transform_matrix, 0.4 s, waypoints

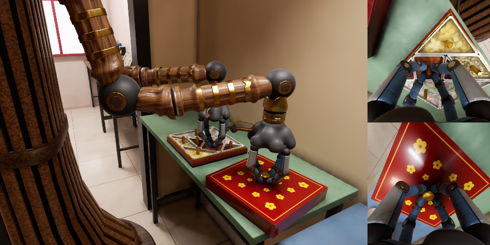R 587 -359 62, -1 0 -100, 99 15 -1, 24, tips 0 -22 178, 21 -1 178, 0 21 178, -23 0 178. L 543 -71 51, 1 0 -100, -99 -14 -1, 20, tips 0 20 178, 20 0 179, 0 -20 178, -19 0 178. Camera 164 -877 476, 28 89 -36, 95 -30 0
right matrix: -0.152 0.988 -0.008 0.587 0.988 0.152 0.003 -0.359 0.004 -0.007 -1.000 0.062; gripper: 0.024; thumb: 0.000 -0.022 0.178; index: 0.021 -0.001 0.178; middle: 0.000 0.021 0.178; ring: -0.023 0.000 0.178
left matrix: 0.137 -0.990 0.010 0.543 -0.991 -0.137 -0.005 -0.071 0.006 -0.009 -1.000 0.051; gripper: 0.020; thumb: 0.000 0.020 0.178; index: 0.020 0.000 0.179; middle: 0.000 -0.020 0.178; ring: -0.019 0.000 0.178

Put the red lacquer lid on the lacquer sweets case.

right matrix: -0.151 0.988 -0.007 0.587 0.989 0.151 0.003 -0.359 0.004 -0.006 -1.000 0.072; gripper: 0.009; thumb: 0.000 -0.006 0.168; index: -0.005 0.000 0.163; middle: -0.001 -0.005 0.163; ring: 0.004 0.000 0.163
left matrix: 0.137 -0.991 0.010 0.543 -0.991 -0.137 -0.005 -0.069 0.006 -0.009 -1.000 0.089; gripper: 0.021; thumb: 0.000 0.021 0.179; index: 0.020 0.000 0.178; middle: 0.000 -0.020 0.179; ring: -0.020 0.000 0.179
